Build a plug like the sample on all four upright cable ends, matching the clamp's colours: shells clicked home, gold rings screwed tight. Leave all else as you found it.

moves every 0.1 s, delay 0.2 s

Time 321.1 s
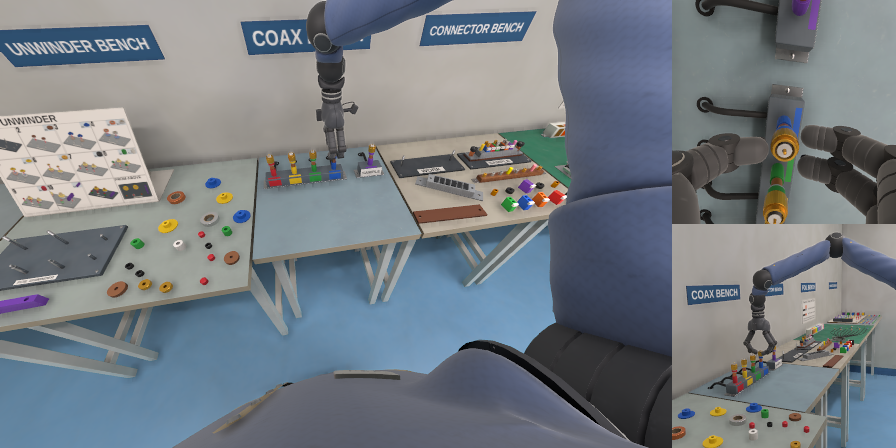C550 R496613428501600500533500406027t500474659i515524660m485524660e578486365

R499499499500447500500
R499500498500446500500e483486494
R499500498500446500500
R500500498500446500500
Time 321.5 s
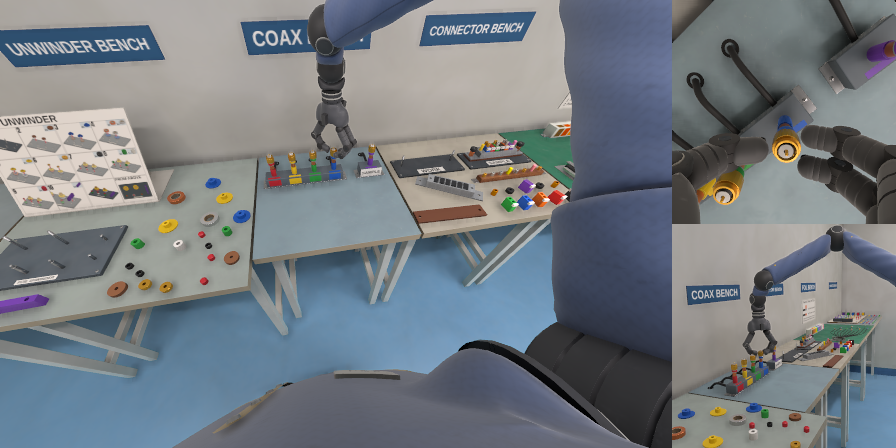C550 R496614428501600500589499455027t500474659i515524660m485524660e573479362

R500500498500446501500e483486492
R499500498500446501500
R499500497500448500500e487494496
R499500498500453500500e495501501
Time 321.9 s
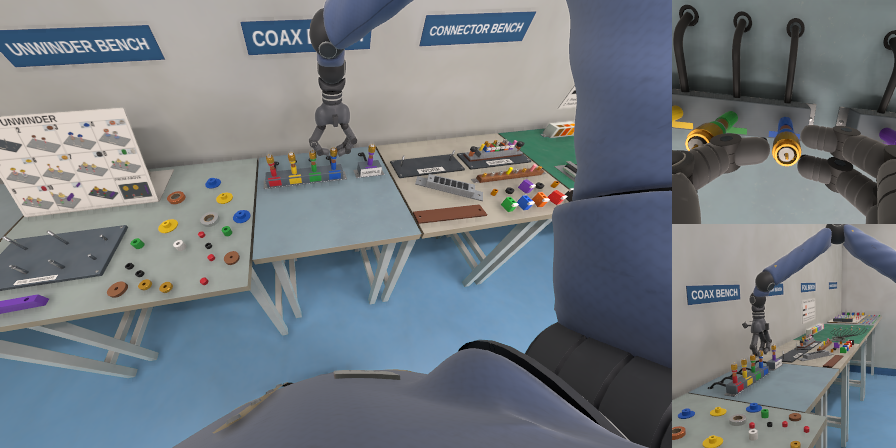C550 R496614427500600500595500531026t500475659i515524660m485524660e566472357

R500500499500470500500
hold
hold
hold
